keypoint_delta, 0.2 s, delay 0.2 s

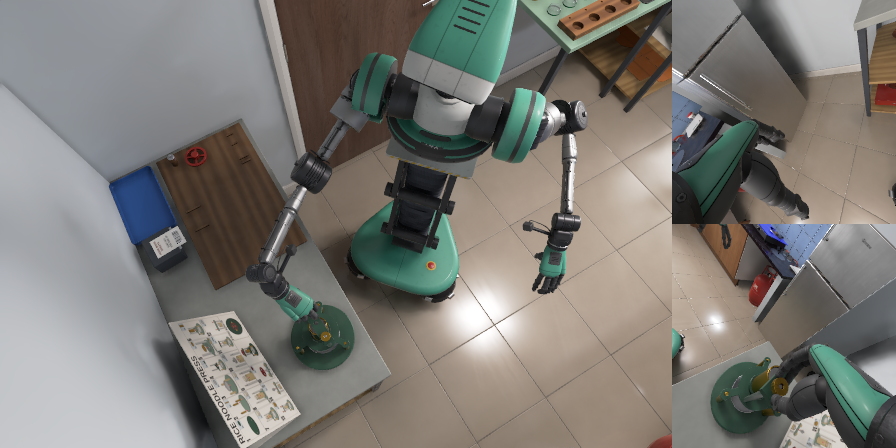R -160 1328 295, 0 100 0, 82 0 -57, 23, tips 15 28 125, 24 66 126, 6 66 126, -10 40 66, -21 39 59. L 582 1489 436, 0 100 2, 17 -2 98, 96, tips 15 12 123, 21 -101 126, 4 -106 126, -13 -107 122, -28 -104 102. Base. Camera 1609, -5 92 39, 100 5 0

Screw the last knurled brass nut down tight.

R500500500518499496480499503t501511497i499494498m500494498r500500498l500500498 L500500501t500500500i500496499m500500500l500500500 B500500500
